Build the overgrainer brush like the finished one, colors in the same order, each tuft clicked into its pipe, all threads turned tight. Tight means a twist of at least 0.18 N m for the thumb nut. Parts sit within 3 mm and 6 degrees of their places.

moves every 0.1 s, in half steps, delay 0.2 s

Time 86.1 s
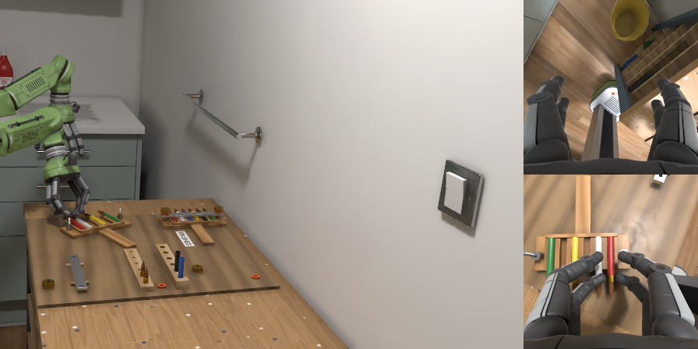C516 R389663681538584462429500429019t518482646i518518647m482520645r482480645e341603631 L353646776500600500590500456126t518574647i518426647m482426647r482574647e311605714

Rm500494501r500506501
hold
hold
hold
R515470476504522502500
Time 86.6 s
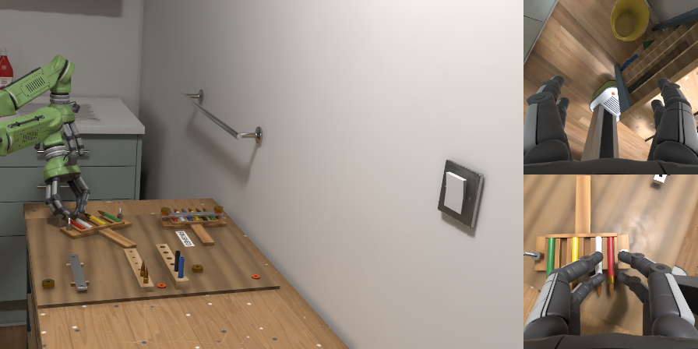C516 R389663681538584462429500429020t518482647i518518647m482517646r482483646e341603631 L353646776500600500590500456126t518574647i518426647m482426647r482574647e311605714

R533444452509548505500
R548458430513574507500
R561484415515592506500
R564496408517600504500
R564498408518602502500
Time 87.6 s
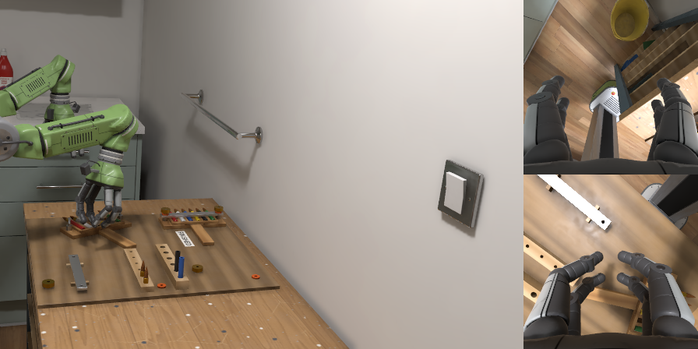C516 R414656644481596479424500565020t518482647i518518647m482517646r482483646e360601616 L353646776500600500590500456126t518574647i518426647m482426647r482574647e311605714

R560498425508600483500
R562498426504600481500e514522464
R564500428500598480500
R563500434498592482500
R558498441496584482500
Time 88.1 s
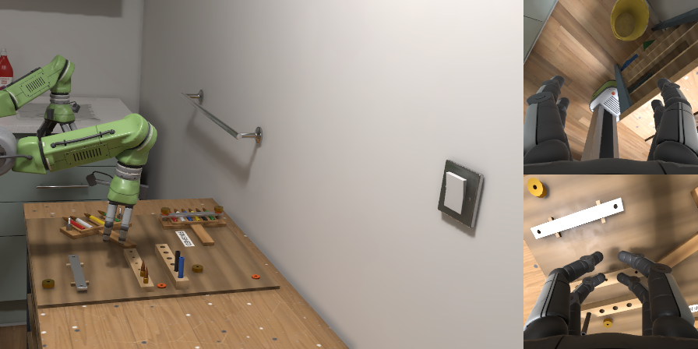C516 R432655624488599501508500600020t518482647i518518647m482517646r482483646e365606605 L353646776500600500590500456126t518574647i518426647m482426647r482574647e311605714

R551498450494572487500
R542500459493558491500
R522498477495532493500
R505498493498510496500
hold
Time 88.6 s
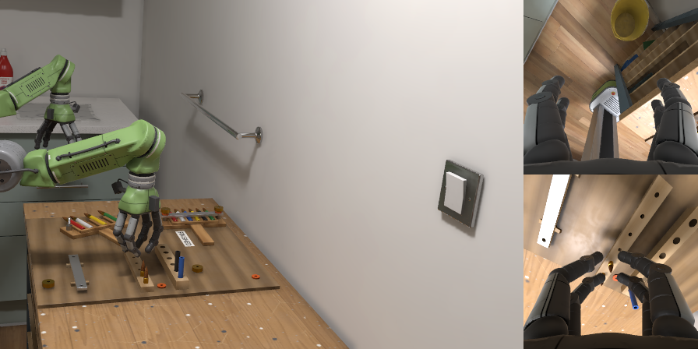C516 R445656612500600500563500578020t518482647i518518647m482517646r482483646e371611602 L353646776500600500590500456126t518574647i518426647m482426647r482574647e311605714

hold
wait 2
R498500500
hold
R498500500
hold
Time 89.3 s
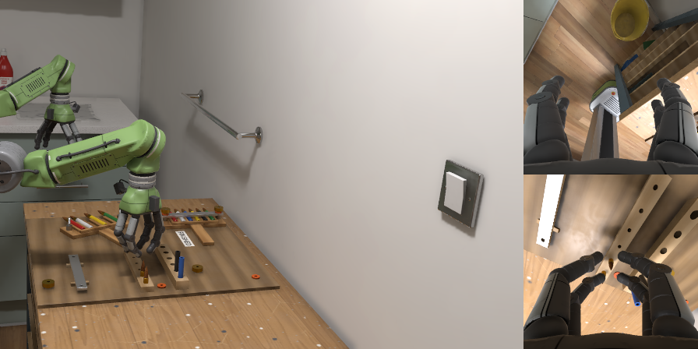C516 R445656612500600500563500577020t518482647i518518647m482517646r482483646e370612602 L353646776500600500590500456126t518574647i518426647m482426647r482574647e311605714

hold
R498514498
R498532498e494508499
R498538500e496512498 Le500496500
R498536500
R498530498
R500522498
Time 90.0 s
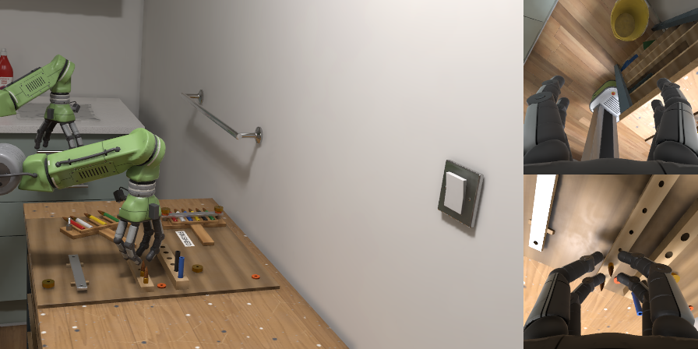C516 R445663612500600500563500577020t518482647i518518647m482517646r482483646e370615602 L353646776500600500590500456126t518574647i518426647m482426647r482574647e311604714

R498512498
hold
hold
hold
Rm500481493r500519493
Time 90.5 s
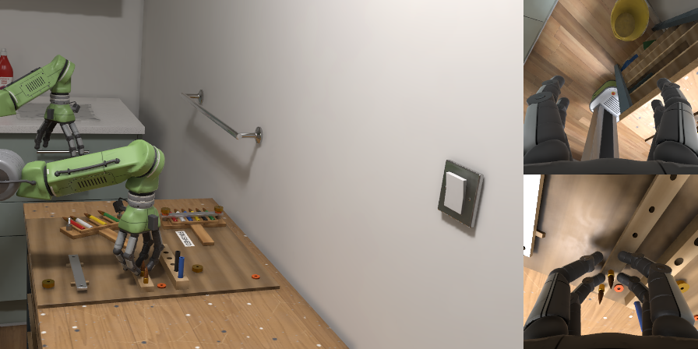C516 R445667612500600500563500577020t518482647i518518647m482517646r482483646e369616602 L353646776500600500590500456126t518574647i518426647m482426647r482574647e311604714

Rm500479490r500521490
Rm500480490r500520490
Rm500480489r500520489
Rm500480489r500520489
hold
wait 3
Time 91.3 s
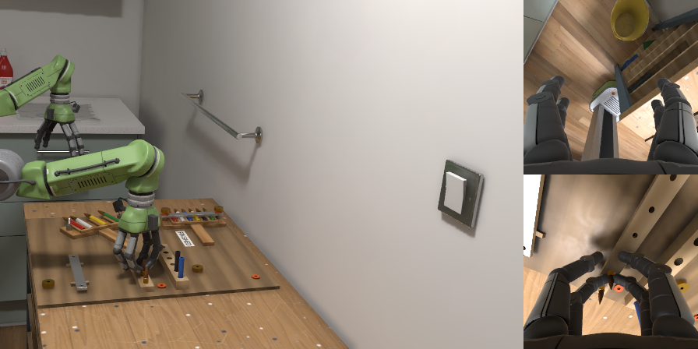C516 R445667612500600500563500577019t518482646i518518647m482510644r482490644e369616602 L353646776500600500590500456126t518574647i518426647m482426647r482574647e311604714

R500478498
R500454498
R498434500
R502424502
R525428509
R548442517
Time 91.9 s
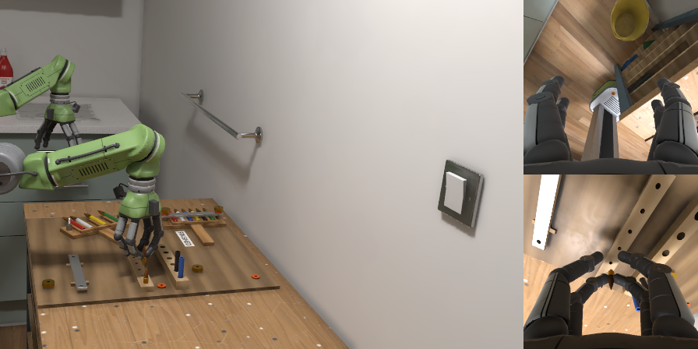C516 R445654612500600500563500577019t518482646i518518647m482510644r482490644e371610602 L353646776500600500590500456126t518574647i518426647m482426647r482574647e311604714

R561470521
R563494523
R555504520
R540502516
R519500508
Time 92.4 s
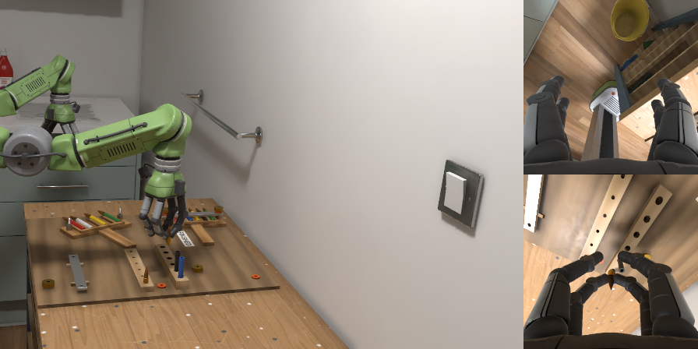C516 R461647618499600499563501577019t518482646i518518647m482510644r482491644e386601606 L353646776500600500590500456126t518574647i518426647m482426647r482574647e311604714

hold
hold
R498500498
hold
R500510500
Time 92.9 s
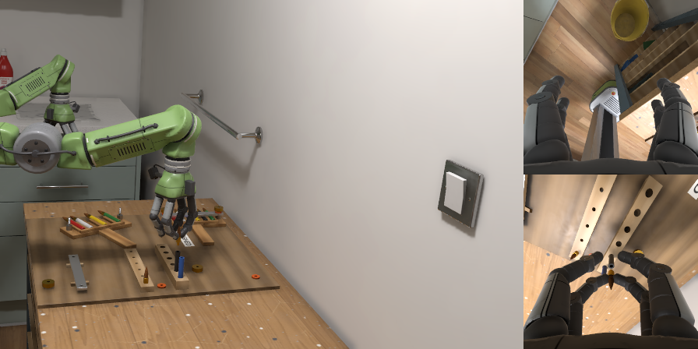C516 R463647619500600500563500577019t518482646i518518647m482510644r482490644e389600607 L353646776500600500590500456126t518574647i518426647m482426647r482574647e311604714

R498518498
R496518498
R498514498
R498514498
R498514498
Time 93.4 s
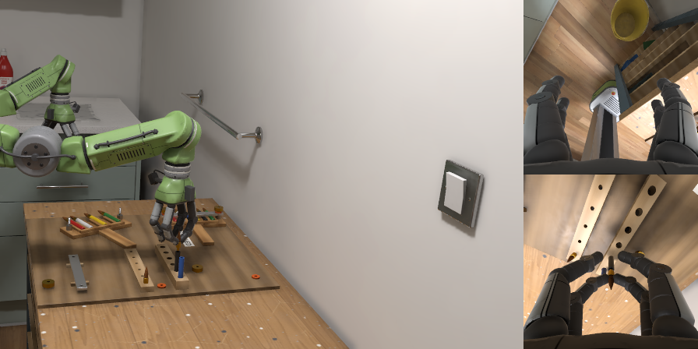C516 R463651619500600500563500577019t518482646i518518647m482510644r482490644e388603606 L353646776500600500590500456126t518574647i518426647m482426647r482574647e311604714

R496514498
R496516498
R494522499
R492528499
R492532499
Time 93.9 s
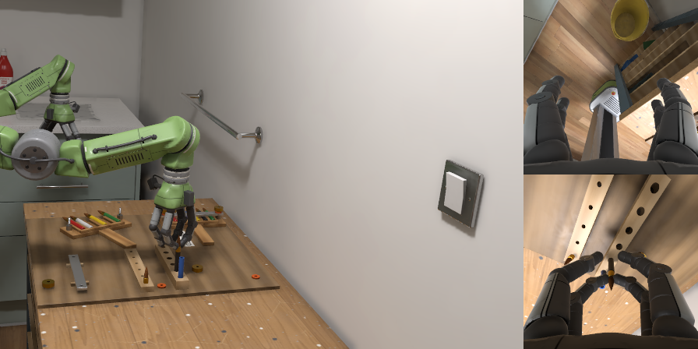C516 R463653619501600500563499577019t518482646i518518647m482510643r482491643e388604606 L353646776500600500590500456126t518574647i518426647m482426647r482574647e311604714

R494536497
hold
R494532497503500506500
R494522497
R496510496
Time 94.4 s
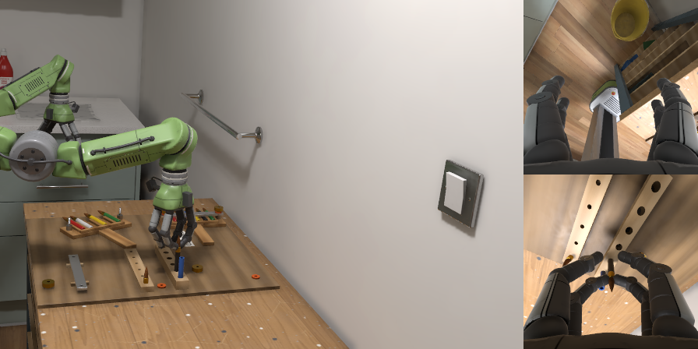C516 R463654619503600499563498577019t518482646i518518647m482510642r482491641e387606607 L352646776500600500590500456126t518574647i518426647m482426647r482574647e311604714

R498502496
R498494496
R498492498
hold
R496496498
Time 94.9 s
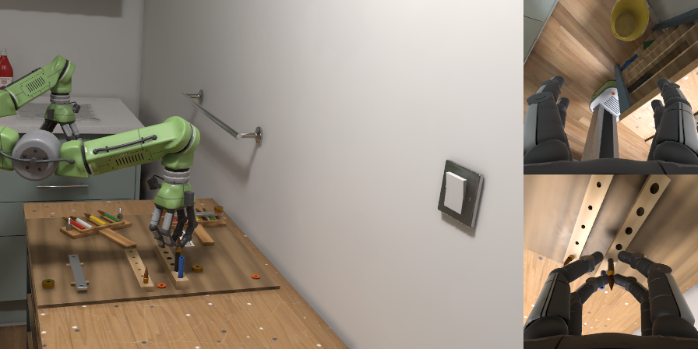C516 R464653619500600500563500577019t518482646i518518647m482510643r482491643e388604606 L353646776500600500590500456126t518574647i518426647m482426647r482574647e311604714

hold
hold
hold
Rm500511499r500489499
Rm500510498r500490498
Rm500510497r500490497
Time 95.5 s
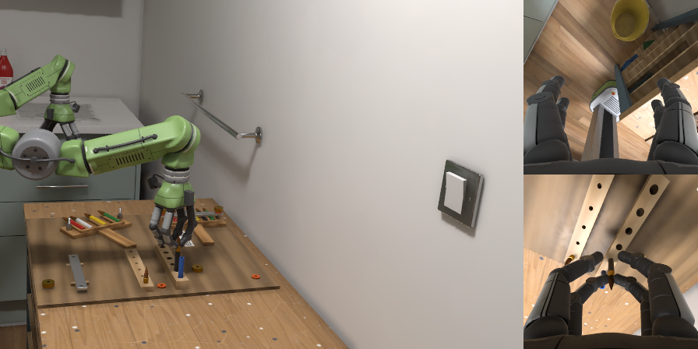C516 R463653619500600500563500577019t518482646i518518647m482511643r482490643e388604606 L353646776500600500590500456126t518574647i518426647m482426647r482574647e311604714

Rm500510501r500489501
Rm500504504r500496504
Rm500499504r500501504
Rm500497504r500503504
hold
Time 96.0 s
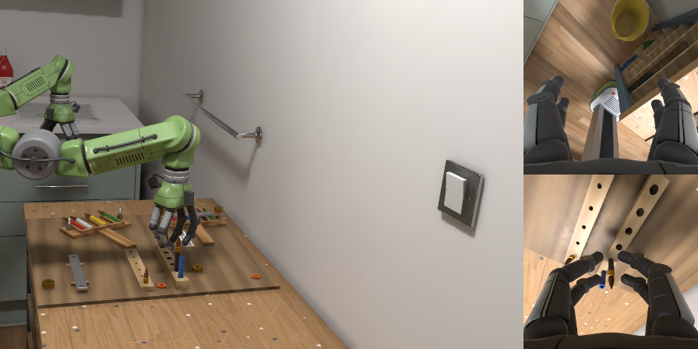C516 R463653619500600500563500577019t518482646i518518647m482523644r482478644e388604606 L353646776500600500590500456126t518574647i518426647m482426647r482574647e311604714

hold
R496506500486500483500
R494512503472500465500e442544521
R492514503467500459500
R494512503467500459500
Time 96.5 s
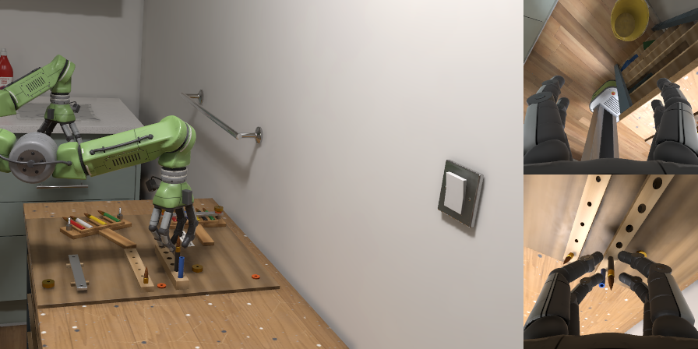C516 R463655619513599490563500577020t518482647i518518647m482520646r482480646e382609609 L353646776500600500590500456126t518574647i518426647m482426647r482574647e311604714

R494514503467500459500
R498514500467500459500
R500516500467500459500
R498516500470500463500
R496508498481500476500
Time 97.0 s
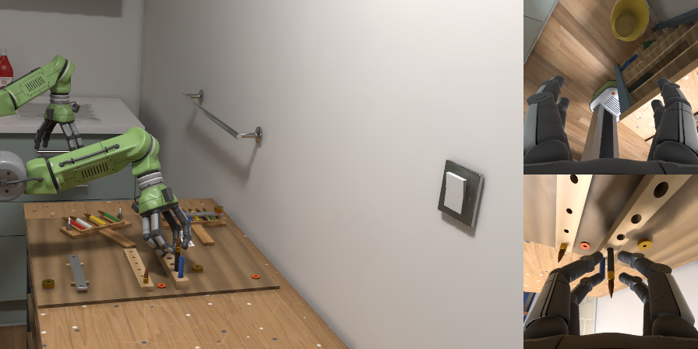C516 R464658619547579461563500577020t518482647i518518647m482520646r482480646e365622612 L353646776500600500590500456126t518574647i518426647m482426647r482574647e311604714

R498502498
hold
hold
hold
hold
hold
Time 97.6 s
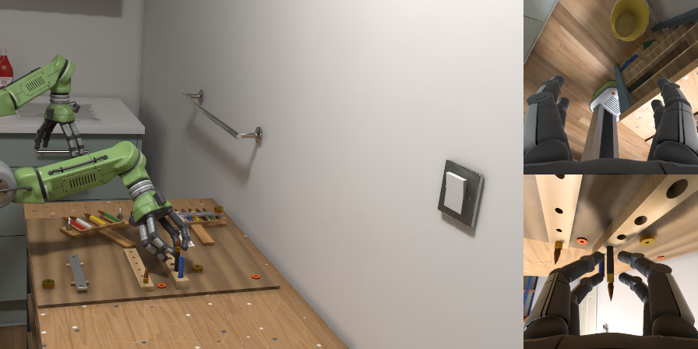C516 R464659619555570455563500577020t518482647i518518647m482520646r482480646e361625613 L353646776500600500590500456126t518574647i518426647m482426647r482574647e311604714

R498498496
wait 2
R500498498
hold
Rm500483496r500517496
hold
Rm500484496r500516496
Rm500483494r500516494
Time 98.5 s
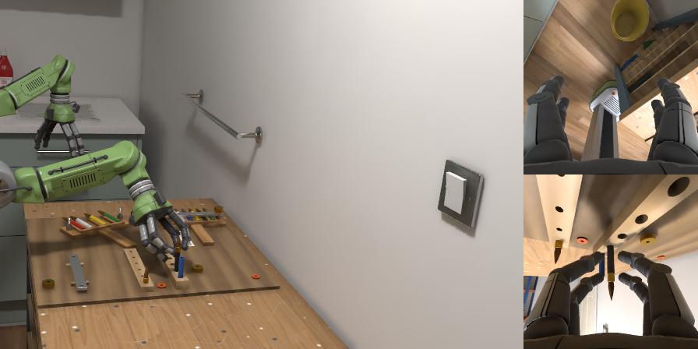C516 R464659619555570455563500577020t518482647i518518647m482513645r482487645e361625612 L353646776500600500590500456126t518574647i518426647m482426647r482574647e311604714

Rm500482493r500518493
hold
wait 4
R498478498
R494456503500496502500
R476452519505478509500
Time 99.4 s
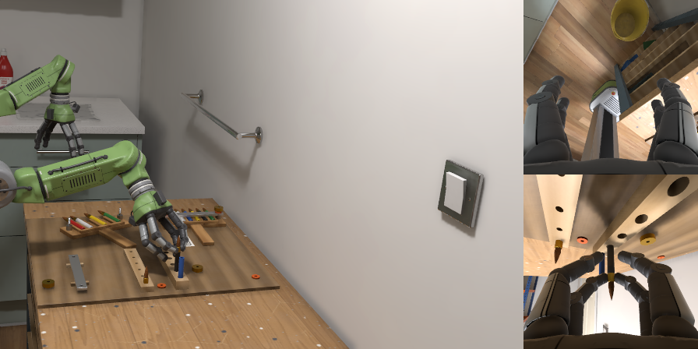C516 R464658619555570455563500577019t518482646i518518647m482511646r482489646e361625613 L353646776500600500590500456126t518574647i518426647m482426647r482574647e311604714

R456464537510454519500
R440480553513432527500
R431496562512416535500
R429504569507410541500
R434506572501408542500
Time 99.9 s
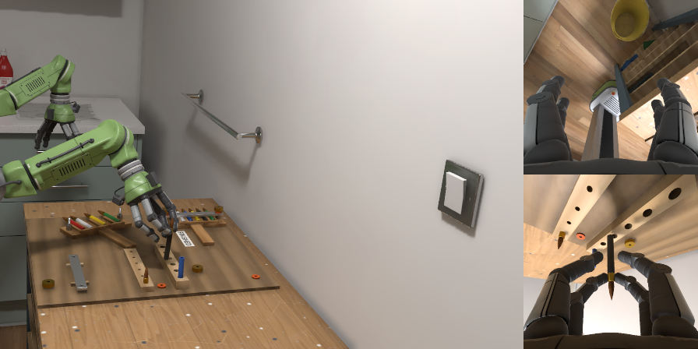C516 R454650629555582483528501596019t518482646i518518647m482511646r482489646e353624608 L353646776500600500590500456126t518574647i518426647m482426647r482574647e311604714

R438506574493408541500
R438506574486408540500
R438504578480408539500
R441504579474410533500
R441504583469410528500
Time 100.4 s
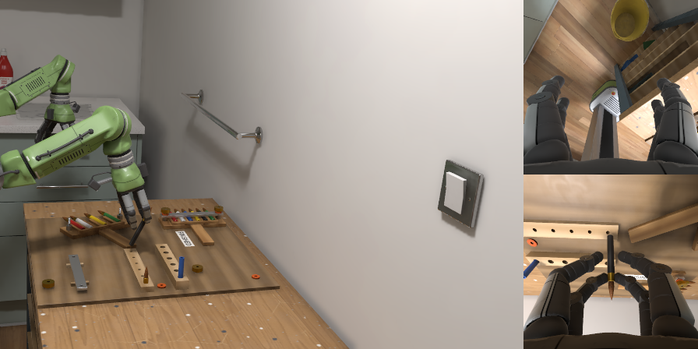C516 R435652650519597511444502583019t518482646i518518647m482511646r482489646e359615612 L353646776500600500590500456126t518574647i518426647m482426647r482574647e311604714

R441506585464410522500
R442504587461408515500
R440506587461410509500
R440508587462414500500
R439506584465418494500
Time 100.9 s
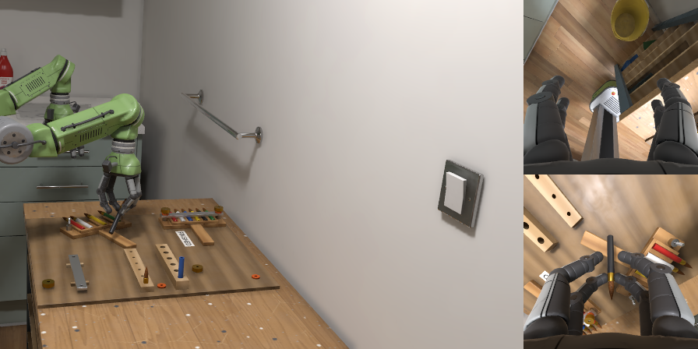C516 R419653673499598482401501510019t518482646i518518647m482511646r482489646e364598633 L353646776500600500590500456126t518574647i518426647m482426647r482574647e311604714

R446506573469426490500e459494565 Le502498502
R453508562474436487500
R463514547481444488500e476502523 Le502508504
R474518533487454489500
R486512516493474491500
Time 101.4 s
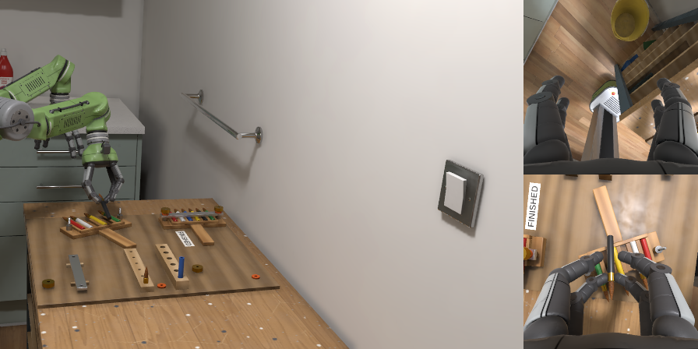C516 R405656694528588460418500443019t518482646i518518647m482511646r482489646e354595649 L353646776500600500590500456126t518574647i518426647m482426647r482574647e311604714

R496504502
hold
hold
hold
R500508496
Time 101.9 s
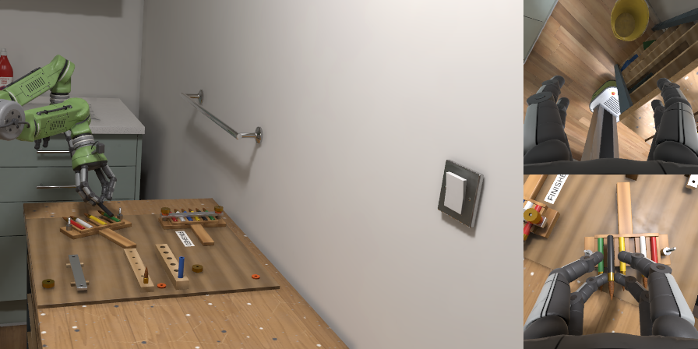C516 R403658697538584461429500430019t518482646i518518647m482511646r482489646e351597650 L353646776500600500590500456126t518574647i518426647m482426647r482574647e311605714

R500516496502498502500
R500518496
R500516496
R498512496
R498508496
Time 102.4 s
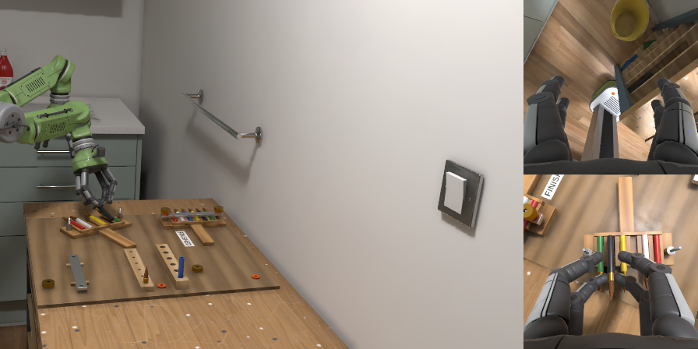C516 R404661697538585462429500429019t518482646i518518647m482511646r482489646e351599650 L353646776500600500590500456126t518574647i518426647m482426647r482574647e311605714

R500504496
R502502496
R503500494
R503498492
R501498494
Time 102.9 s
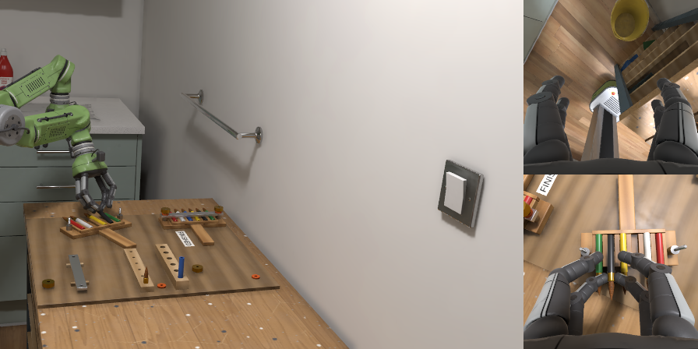C516 R404663697538585462429500429019t518482646i518518647m482511646r482489646e351600649 L353646776500600500590500456126t518574647i518426647m482426647r482574647e311605714

hold
hold
Rm500508500r500492500
Rm500512499r500488499
hold
Rm500506500r500493500
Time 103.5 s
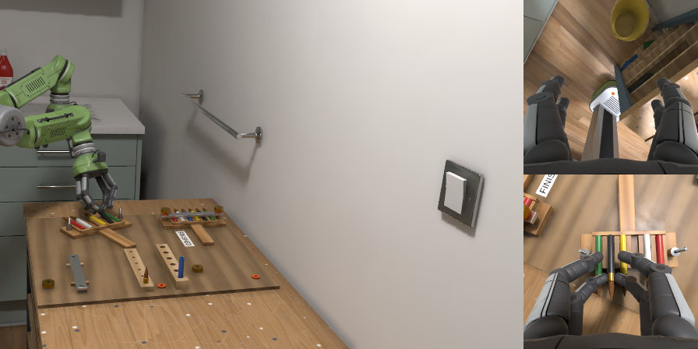C516 R404663696538585462429500429019t518482646i518518647m482516646r482485646e351600649 L353646776500600500590500456126t518574647i518426647m482426647r482574647e311605714

Rm500498501r500501501
Rm500495501r500505501
Rr500505501
hold
hold
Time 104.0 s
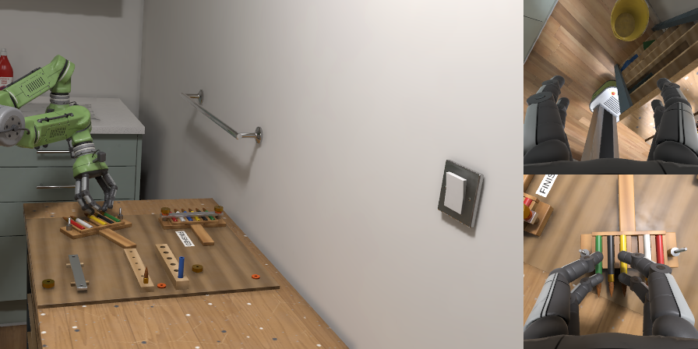C516 R404663696538585462429500429020t518482647i518518647m482518646r482482646e351600649 L353646776500600500590500456126t518574647i518426647m482426647r482574647e311605714

R512468468502524502500e515496492 Le502498502
R527444437507550505500
R540460409513574507500
R549486386515592506500
R553494379517602506500
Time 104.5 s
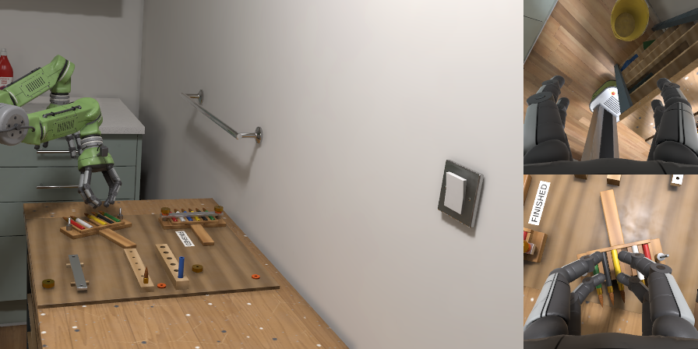C516 R409656685522588457410501456020t518482647i518518647m482517646r482483646e357598644 L353646776500600500590500456126t518574647i518426647m482426647r482574647e311605714

R549496380518604502500
R547498382518602498500e540504425
R545498382517602494500e529502422
R543496386515602490500e519502423
R544498390513600488500e512508428
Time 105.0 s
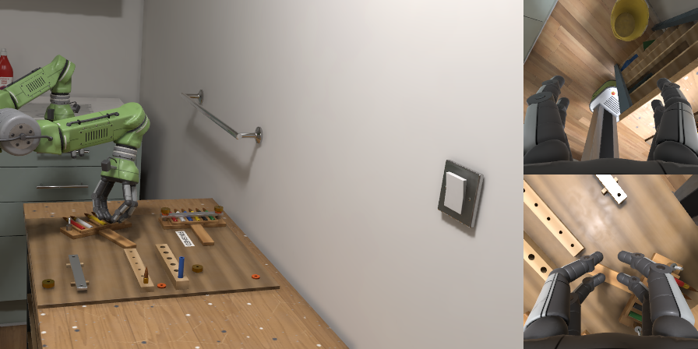C516 R422656653485595473413500550020t518482647i518518647m482517646r482483646e368599625 L353646776500600500590500456126t518574647i518426647m482426647r482574647e311604714

R548500392510600485500e506512433
R548500396508600483500e503520439
R551498398504600481500
R551498402500598482500
R548498410496592482500
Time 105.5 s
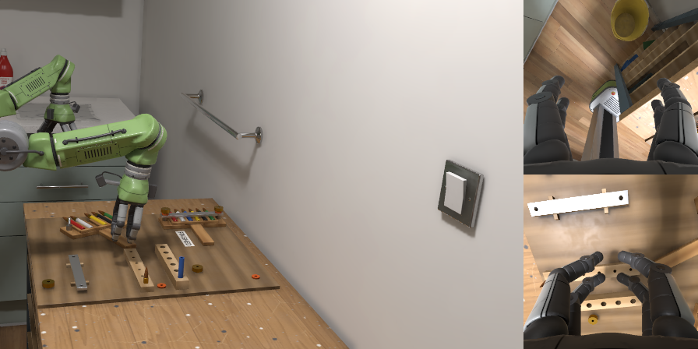C516 R435656625486599499492500600020t518482647i518518647m482517646r482483646e370604607 L353646776500600500590500456126t518574647i518426647m482426647r482574647e311605714

R543500421494582485500
R539498433494568487500
R532498448495554491500
R517498470495532494500
hold
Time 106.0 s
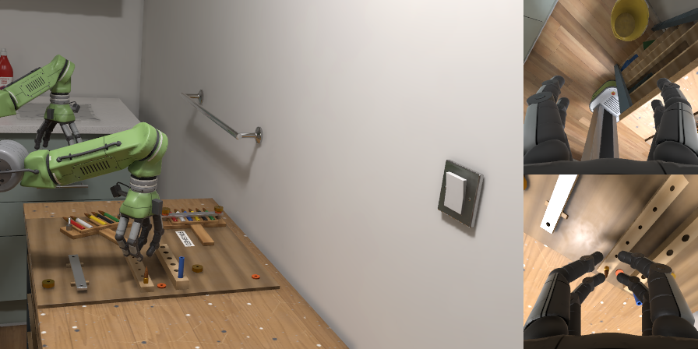C516 R447656604499600501560500580020t518482647i518518647m482517646r482483646e373611599 L353646776500600500590500456126t518574647i518426647m482426647r482574647e311605714

hold
R498498500
R498502500
R498516500
R498530500
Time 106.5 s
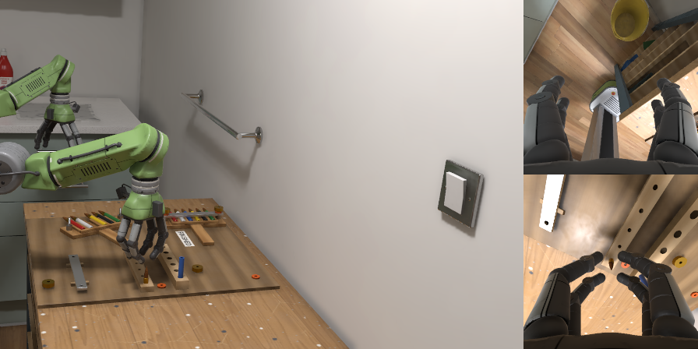C516 R448656603500600500564500577020t518482647i518518647m482517646r482483646e373611599 L353646776500600500590500456126t518574647i518426647m482426647r482574647e311605714

R500536500
R500536498
R498530498
R496522500
R496512500
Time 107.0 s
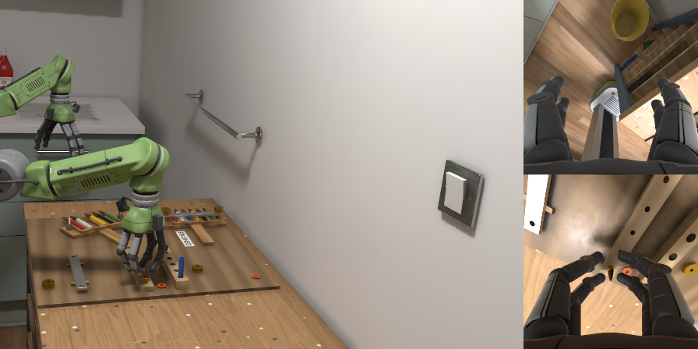C516 R448665603500600500563500577020t518482647i518518647m482517646r482483646e372616599 L353646776500600500590500456126t518574647i518426647m482426647r482574647e311605714

hold
hold
hold
Rm500481493r500519492
Rm500479490r500521490
Rm500480490r500520490
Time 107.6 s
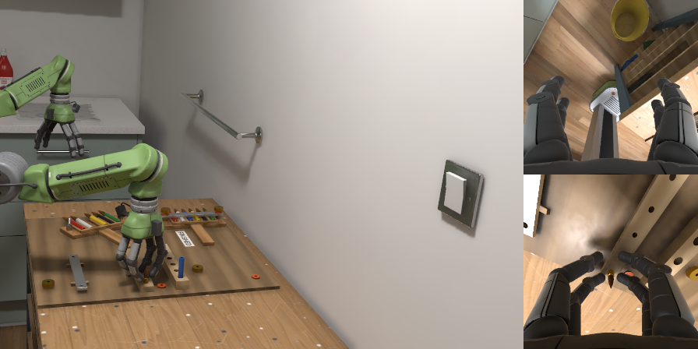C516 R448667604500600500563500577020t518482647i518518647m482513645r482487645e372617599 L353646776500600500590500456126t518574647i518426647m482426647r482574647e311605714

Rm500480489r500520489
Rm500480489
Rr500520489
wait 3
R500478498
R500454498e508474499
R498434498
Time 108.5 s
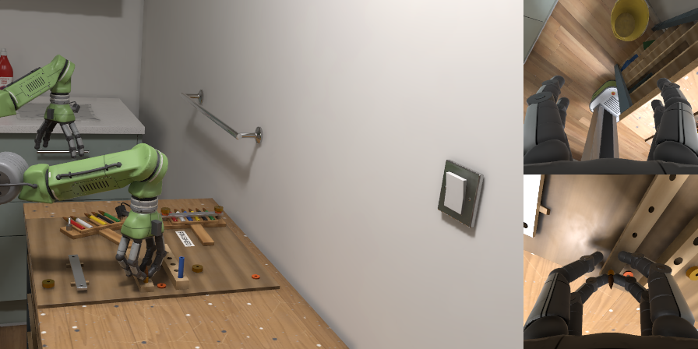C516 R448666604500600500563500577019t518482646i518518647m482510644r482490644e372616599 L353646776500600500590500456126t518574647i518426647m482426647r482574647e311605714

R502424502
R523428509
R548440519
R561470523
R565494525
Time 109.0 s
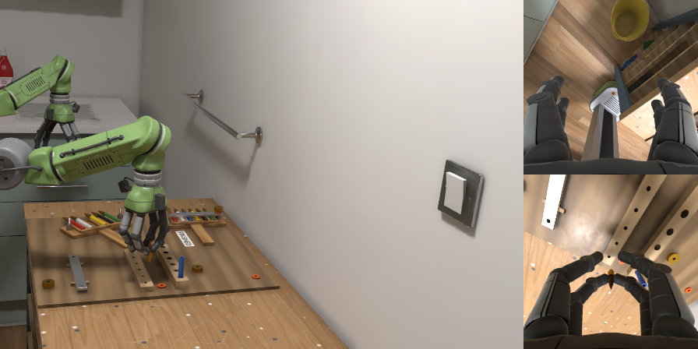C516 R452648605501600500563500577019t518482646i518518647m482510644r482490644e379605600 L353646776500600500590500456126t518574647i518426647m482426647r482574647e311604714

R555504520
R540502516
R519500508
hold
hold
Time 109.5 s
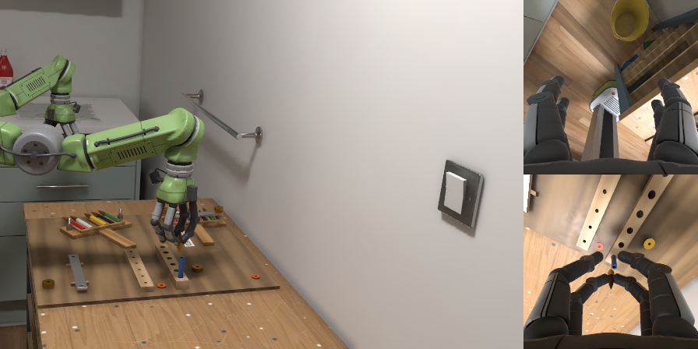C516 R467647610499600500563501577019t518482646i518518647m482510644r482490644e391599603 L353646776500600500590500456126t518574647i518426647m482426647r482574647e311604714

hold
R500510500
R498520500
R498520498
R498516498
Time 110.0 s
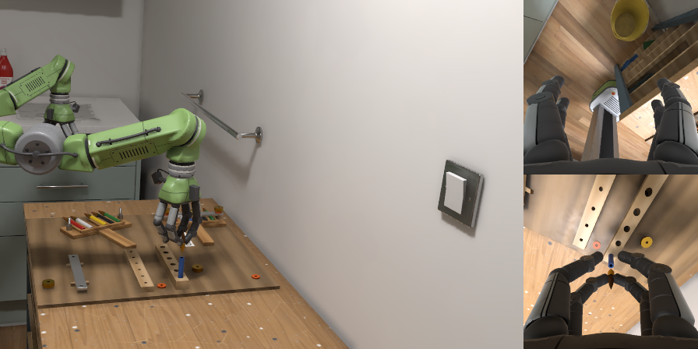C516 R467648611500600500563500577019t518482646i518518647m482510644r482490644e391601603 L353646776500600500590500456126t518574647i518426647m482426647r482574647e311604714

R498512498
R496512498
R496514498
R496518500
R494522501
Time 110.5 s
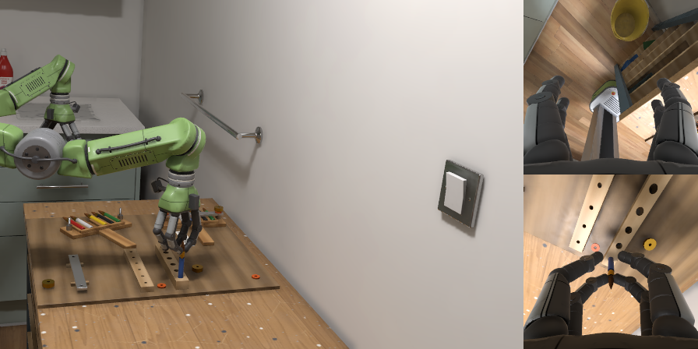C516 R467653610500600500563500577019t518482646i518518647m482510643r482490643e390603603 L353646776500600500590500456126t518574647i518426647m482426647r482574647e311604714

R492528499
R492532497
R492534497
R494534497
R494532497
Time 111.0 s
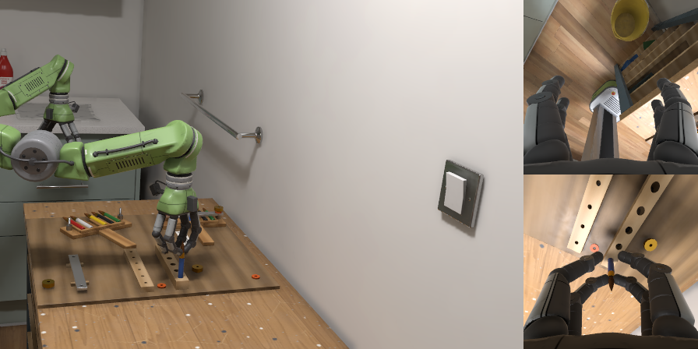C516 R466654611503600499563499577019t518482646i518518647m482510642r482491642e390604603 L352646776500600500590500456126t518574647i518426647m482426647r482574647e311604714

R494522497
R496510498
R498500498
R498492498
R498492496
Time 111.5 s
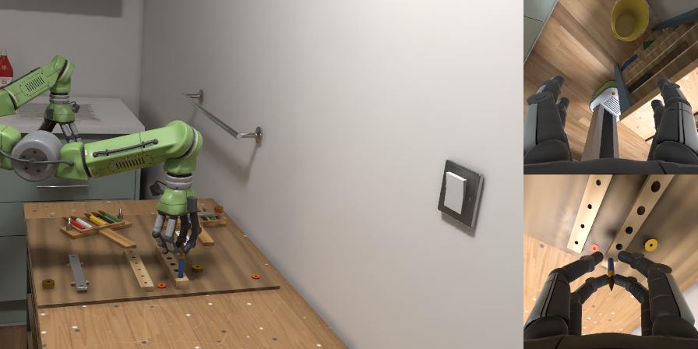C516 R467654611502600499563499577019t518482646i518518647m482510642r482491642e390604603 L353646776500600500590500456126t518574647i518426647m482426647r482574647e311604714

hold
hold
hold
hold
hold
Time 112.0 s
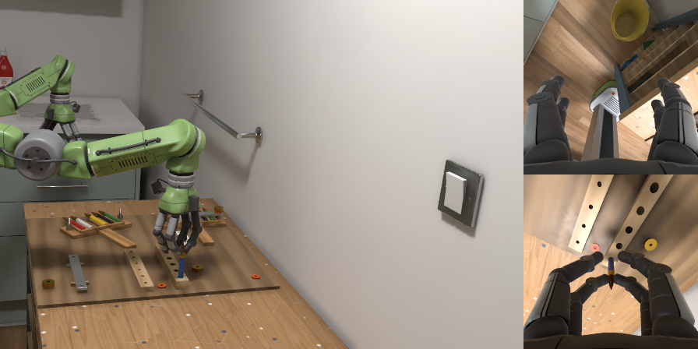C516 R467653610500600500563500577019t518482646i518518647m482510643r482491643e391603603 L353646776500600500590500456126t518574647i518426647m482426647r482574647e311604714

Rm500511499r500489499
Rm500510498r500490498
Rm500510497r500490497
Rm500511501r500489501
Rm500504504r500496504
